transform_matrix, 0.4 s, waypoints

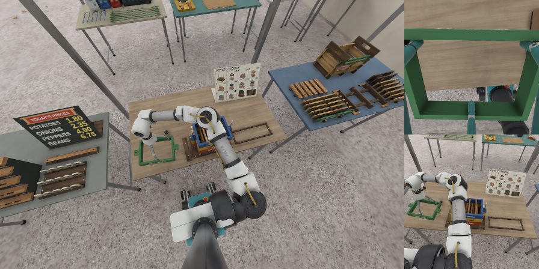R 504 204 147, 0 1 -100, -58 -81 -1, 175, tips 0 -99 198, 84 52 198, -76 44 201. Base. Camera 99 -17 1052, 42 -11 -90, -26 -97 0
matrix: 0.814 -0.580 0.005 0.504 -0.580 -0.814 0.007 0.204 0.000 -0.008 -1.000 0.147; gripper: 0.175; thumb: 0.000 -0.099 0.198; index: 0.084 0.052 0.198; middle: -0.076 0.044 0.201
base: 0.000 0.000 0.000

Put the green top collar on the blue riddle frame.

matrix: 0.806 -0.592 0.001 0.505 -0.592 -0.806 0.001 0.157 0.000 -0.002 -1.000 0.254; thumb: 0.000 -0.117 0.190; index: 0.110 0.050 0.187; middle: -0.121 0.073 0.173
base: -0.001 0.000 0.001
